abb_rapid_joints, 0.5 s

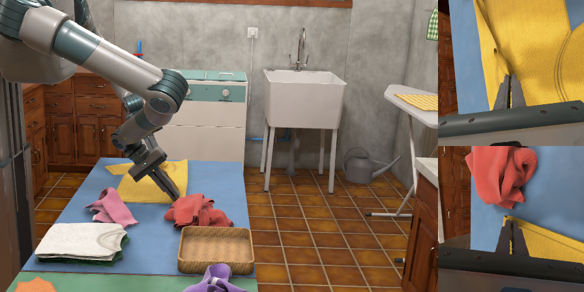R joints 68 3 -138 110 -164 87 50, 468 -19 806, 64 -1 -77, -77 0 -64, 5. L joints -3 67 -52 121 -163 30 -27, 382 303 812, 46 -37 -81, -87 0 -49, 4. Torso joints 873. Base. Camera 598 -1600 1476, 1 95 -30, 100 0 3
T_ROB_R: MoveAbsJ [68.0,3.3,-138.2,110.1,-163.9,86.9,49.6], vmax, fine, tool0;
T_ROB_R: g_MoveTo 4.9;
T_ROB_L: MoveAbsJ [-2.8,67.0,-51.8,120.9,-163.3,29.8,-26.6], vmax, fine, tool0;
T_ROB_L: g_MoveTo 4.2;
Set_torso [872.6];
Set_base [0.0,0.0,0.0];

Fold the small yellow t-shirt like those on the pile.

T_ROB_R: MoveAbsJ [68.1,2.9,-138.7,110.0,-163.9,87.0,50.2], vmax, fine, tool0;
T_ROB_R: g_MoveTo 6.8;
T_ROB_L: MoveAbsJ [-4.4,66.3,-50.3,119.9,-163.5,28.7,-27.5], vmax, fine, tool0;
T_ROB_L: g_MoveTo 5.7;
